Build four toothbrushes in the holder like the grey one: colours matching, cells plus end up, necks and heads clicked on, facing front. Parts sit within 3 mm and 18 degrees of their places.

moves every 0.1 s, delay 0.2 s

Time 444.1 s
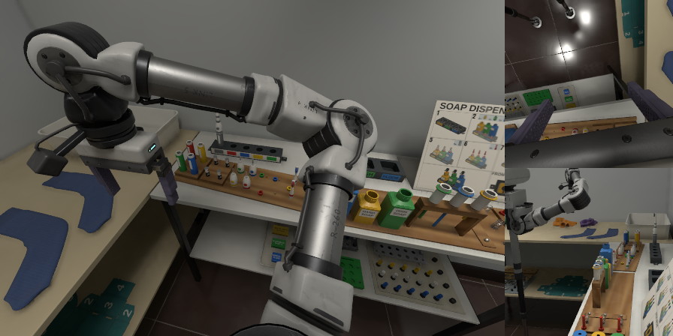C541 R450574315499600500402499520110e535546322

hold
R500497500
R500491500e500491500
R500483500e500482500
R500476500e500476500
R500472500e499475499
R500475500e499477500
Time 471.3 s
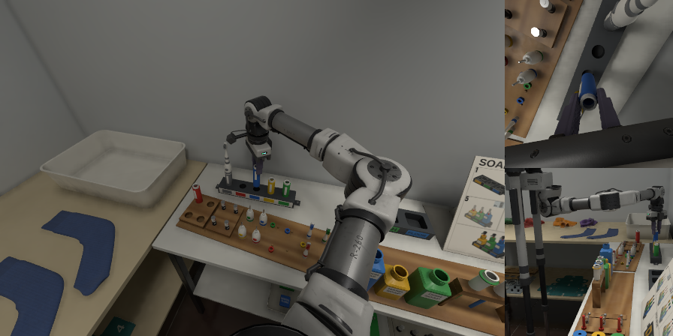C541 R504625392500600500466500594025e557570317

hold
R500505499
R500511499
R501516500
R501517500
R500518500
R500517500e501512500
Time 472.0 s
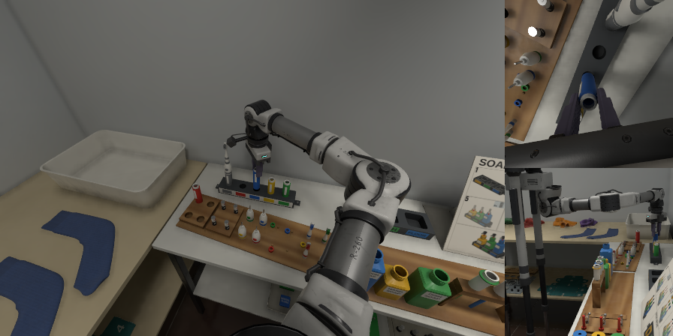C541 R504630392500600500466500594025e558573317

R500514500
R500510500
R500505500
R500502500
hold
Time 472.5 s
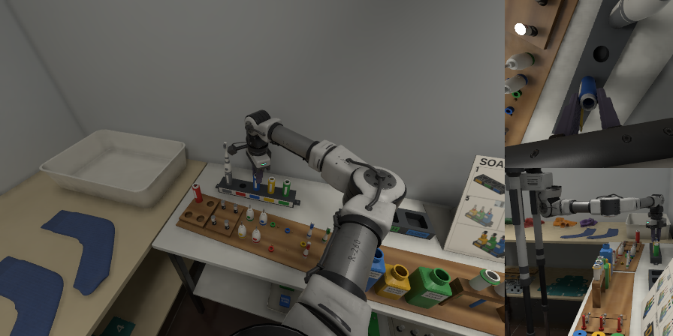C541 R504637391500600500466500594025e558576317

hold
R500500500500500500512
hold
hold
hold
hold
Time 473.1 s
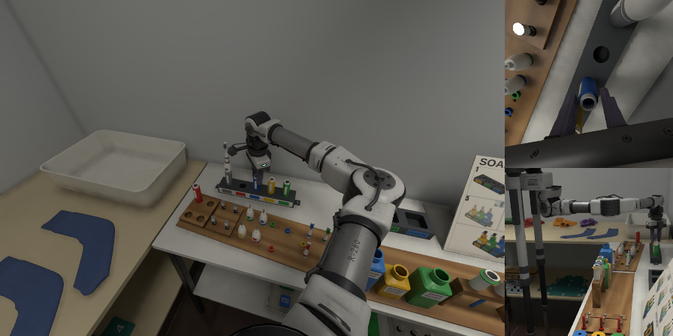C541 R504637391500600500466500594037e558576317

hold
R500492500
R499483499
R496474495
R490472488500500500503
R478478477
R466488469499501500500
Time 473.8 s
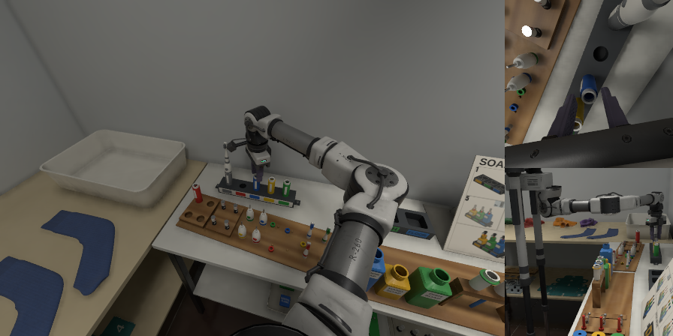C541 R503629390500600501466499594037e558571316

R457496467499503500500
R452499472499503500500
R448500480500503500500
R446499488500503501500
R445499498500504501500
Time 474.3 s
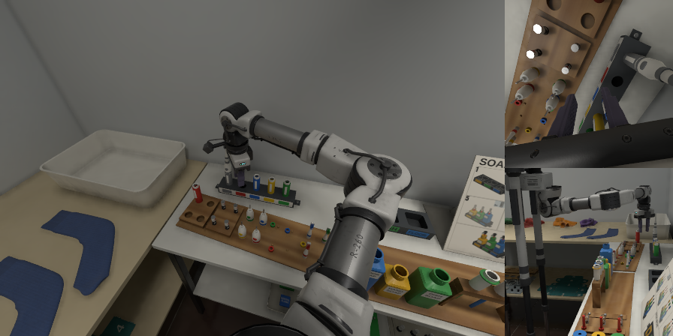C541 R480624375501600500470500595040e553568320

R446500506
R451504511500502500500
R459507513
R472509511
R485509507
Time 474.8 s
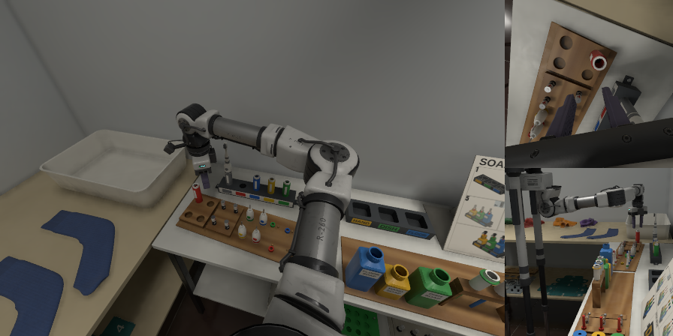C541 R455626377501600500474500597040e533568330

R494506503
hold
hold
hold
hold
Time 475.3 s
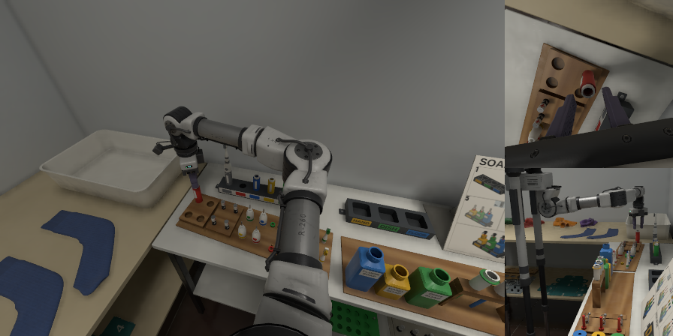C541 R450628379500600500474500597040e528570331

R500505500
R500511500
R500517500
R500519500
R500516499
R501510500
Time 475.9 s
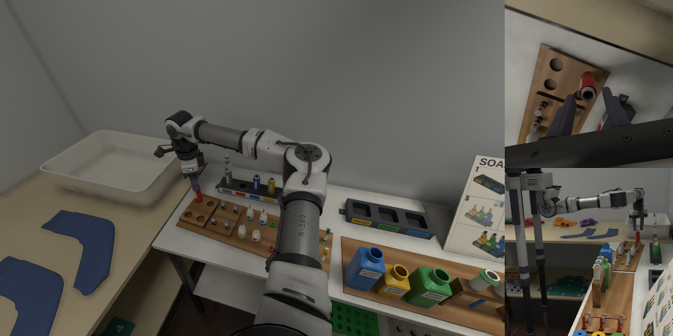C541 R450633379500600500474500597040e529573331

hold
R500501500
R499500500500500500460
R500500500
hold
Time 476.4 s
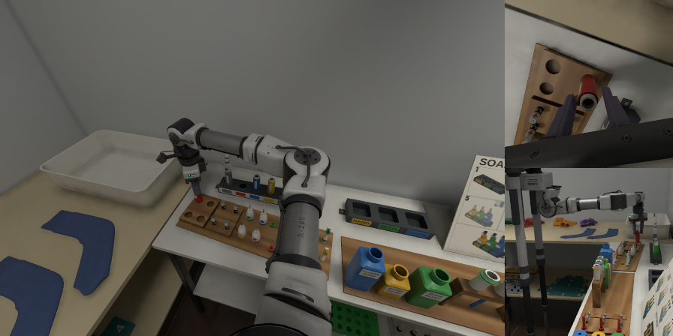C541 R450637379500600500474500597040e529574332

hold
hold
hold
hold
hold
hold
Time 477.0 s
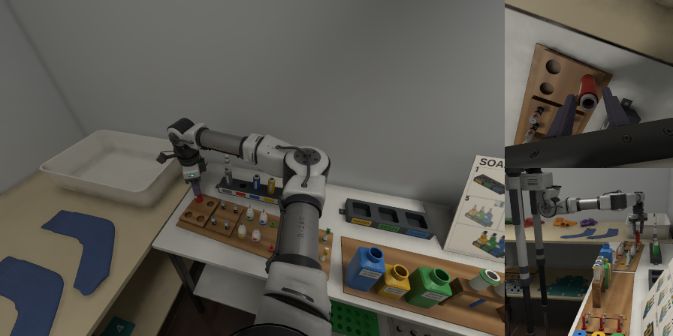C541 R450637379500600500474500597026e529574332

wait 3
R500492500
R501483500
R510474500
R522470501
R535468503500499500500
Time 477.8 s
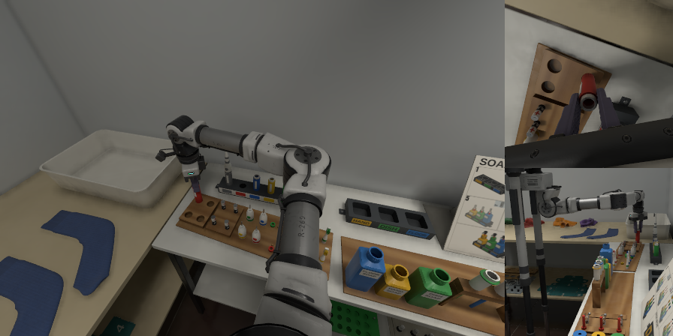C541 R451632379500600500474500597025e530571331

R543470504500498500500e531491487
R549479507500497500500e532495486
R552488511499496500500
R552495518499495499500
R548499525500496499500
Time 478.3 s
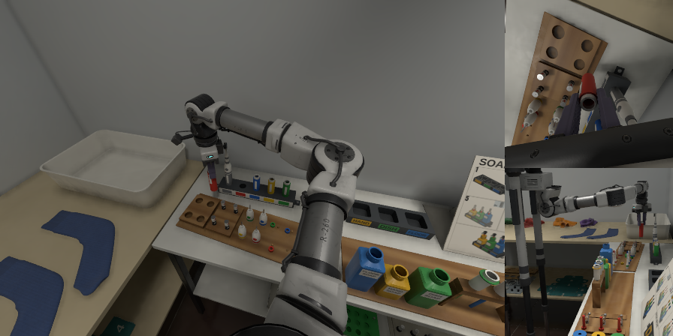C541 R471619382500600501471499596025e545566324

R537508529
R524516528501499500500
R511518519
R503515508
R500509501
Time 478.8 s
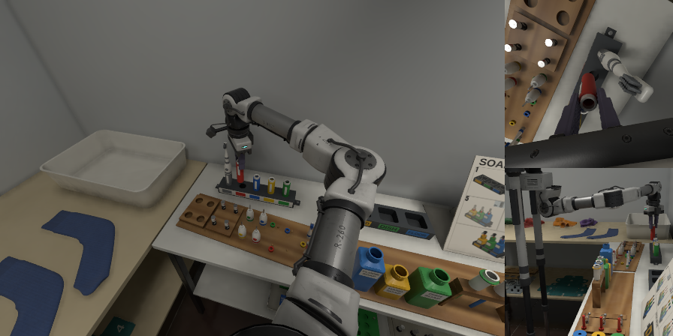C541 R491622394500600500466500594025e548569323

hold
hold
hold
R499505500
R498511499
R499516499
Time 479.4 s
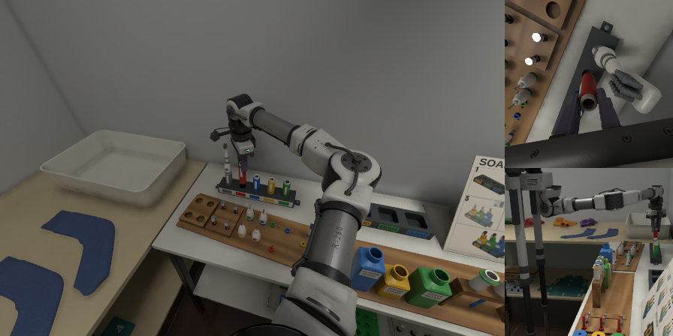C541 R491625395500600501466499594025e548571323

R500517500
R500518500
R500517500
R500514500
R500510500
